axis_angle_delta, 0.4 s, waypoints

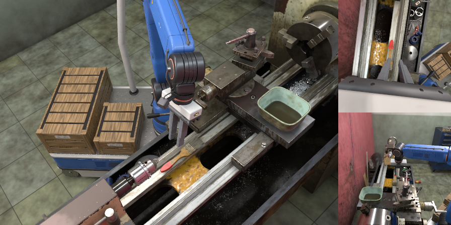R 376 -572 293, -16 -19 -97, -71 71 -2, 28. Camera 494 -1199 1187, -13 63 -76, 99 9 -9

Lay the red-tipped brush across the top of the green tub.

position: 1.4 -2.1 -2.2; rotation: -0.30 0.95 -0.05 3.7
